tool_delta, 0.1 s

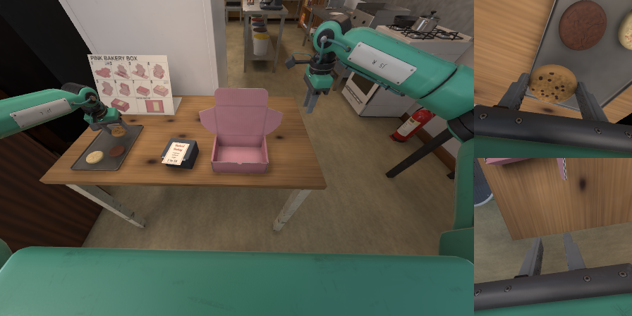R 255 328 497, 6 100 -1, 3 1 100, 30. L -549 495 557, -5 97 24, -98 0 -19, 69. Base. Camera 577, 0 78 62, 100 0 0

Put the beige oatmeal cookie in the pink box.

R500500500 L519450477501501503498 B500500500
